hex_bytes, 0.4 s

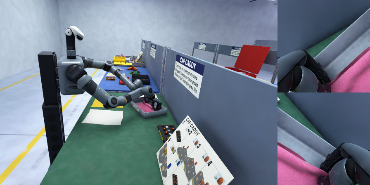R 191 630 1357, 0 100 0, 93 0 36, 1, tips 18 40 122, 24 57 124, 6 58 124, -13 53 121. L 123 632 1539, 0 100 0, -93 0 -36, 0, tips 18 -38 122, 24 -54 125, 6 -54 123, -14 -43 57. Base. Camera 665, 2 33 94, 100 -6 0

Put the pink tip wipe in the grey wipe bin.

800800800800800800BC07E569585D81A9248368008C68257F28D6800800800800800800800B9D7E197985A82669183E8006F183C7FE81786E800800800
